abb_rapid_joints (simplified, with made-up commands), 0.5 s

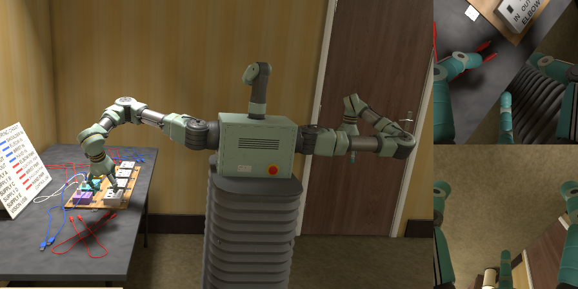R joints 97 100 -68 128 -133 150 150, 231 -474 274, 0 0 -100, 100 0 0, 142, tips 0 -82 147, 71 41 147, -71 41 147. L joints 102 50 93 119 -51 -126 39, 85 560 148, 40 -16 -90, 86 -26 43, 70, tips 0 43 146, 37 -21 145, -37 -21 145. Torso joints 311. Base. Camera -1247 273 719, 96 -10 -27, -8 -99 7
T_ROB_R: MoveAbsJ [97.1,100.4,-67.7,128.3,-133.4,149.7,149.9], v10, fine, tool0;
T_ROB_R: g_MoveTo 142.1;
T_ROB_R: Set_thumb [0.0,-81.8,146.7];
T_ROB_R: Set_index [70.7,40.8,146.7];
T_ROB_R: Set_middle [-70.7,40.8,146.7];
T_ROB_L: MoveAbsJ [102.0,50.1,92.7,119.0,-50.9,-126.4,38.7], v10, fine, tool0;
T_ROB_L: g_MoveTo 70.0;
T_ROB_L: Set_thumb [0.0,43.4,145.9];
T_ROB_L: Set_index [37.0,-21.2,145.0];
T_ROB_L: Set_middle [-37.1,-21.4,145.1];
Set_torso [311.2];
Set_base [0.0,0.0,0.0];

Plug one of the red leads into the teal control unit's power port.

T_ROB_R: MoveAbsJ [96.7,100.1,-67.0,128.1,-133.8,150.4,149.4], v10, fine, tool0;
T_ROB_L: MoveAbsJ [93.5,59.1,111.5,112.7,-49.1,-119.3,26.6], v200, fine, tool0;
T_ROB_L: g_MoveTo 69.9;
T_ROB_L: Set_thumb [0.0,43.3,145.4];
T_ROB_L: Set_index [36.9,-21.1,145.1];
T_ROB_L: Set_middle [-37.1,-21.3,145.1];
Set_torso [309.0];
Set_base [0.0,-0.1,0.0];
